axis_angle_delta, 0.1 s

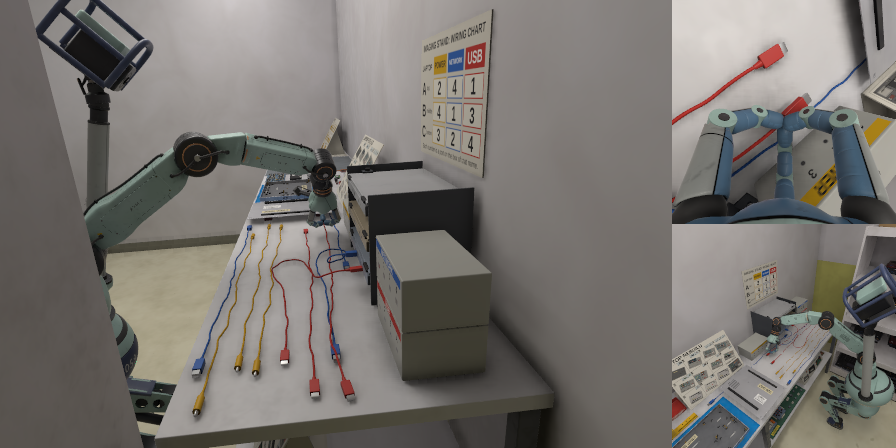R 600 310 39, 0 50 -86, 86 44 25, 1, tips 0 -9 132, 6 4 130, -8 6 133. Base. Camera 536 -974 448, 8 95 -31, 99 -10 -6

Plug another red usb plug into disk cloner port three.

position: -1.0 -0.7 2.6; rotation: 0.18 -0.26 -0.95 1.6; gripper: 0.0; thumb: 0.0 0.5 -0.3; index: -0.3 -0.1 -0.2; middle: 0.7 -0.5 -0.5
